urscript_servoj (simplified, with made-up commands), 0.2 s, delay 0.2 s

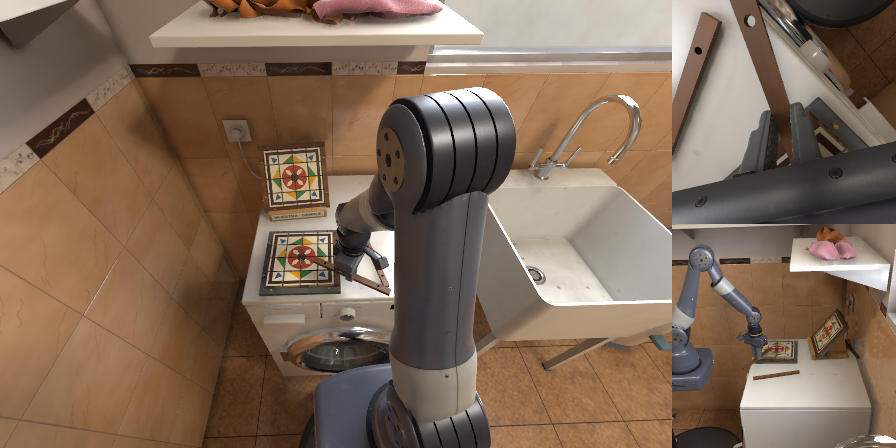R joints -10 31 110 -1 39 134, 407 60 65, 0 -1 -100, -83 55 0, 15. Torso joints 538. Base. Camera 19 145 711, 66 -7 -75, -11 -99 0
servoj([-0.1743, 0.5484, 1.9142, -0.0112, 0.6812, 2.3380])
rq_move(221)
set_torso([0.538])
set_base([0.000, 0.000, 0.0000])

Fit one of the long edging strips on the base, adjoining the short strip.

servoj([-0.4752, 0.6067, 1.8089, 0.0053, 0.7311, 2.2158])
rq_move(234)
set_base([0.000, 0.000, -0.0002])
